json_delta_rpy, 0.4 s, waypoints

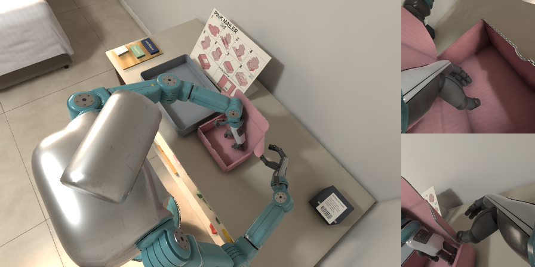R 608 -165 931, 4 95 -31, 100 -5 0, 45, tips 14 18 124, 21 78 125, 4 78 125. L 558 -17 823, -4 24 -97, -16 96 25, 45, tips 15 -15 125, 21 -74 124, 4 -76 124. Base. Camera 112 -243 1767, 33 32 -89, 81 -58 9

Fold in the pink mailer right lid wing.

{"right": {"position": {"x": -13.6, "y": 44.4, "z": -0.6}, "rotation": {"roll": 0.2, "pitch": 0.2, "yaw": 0.2}, "grip": 0.32, "thumb": {"thumb_x": 0.9, "thumb_y": 4.9, "thumb_z": -0.1}, "index": {"index_x": 0.0, "index_y": -10.8, "index_z": 0.0}, "middle": {"middle_x": 0.0, "middle_y": -8.4, "middle_z": 0.0}}, "left": {"position": {"x": 0.9, "y": 4.1, "z": -7.9}, "rotation": {"roll": 1.1, "pitch": 0.0, "yaw": 0.2}, "grip": 0.55, "thumb": {"thumb_x": -0.1, "thumb_y": -0.1, "thumb_z": 0.0}, "index": {"index_x": -1.0, "index_y": -12.0, "index_z": 2.0}, "middle": {"middle_x": 0.0, "middle_y": -5.5, "middle_z": 2.0}}, "base": {"forward": 0.0, "left": 0.1, "turn_left": 0.0}}
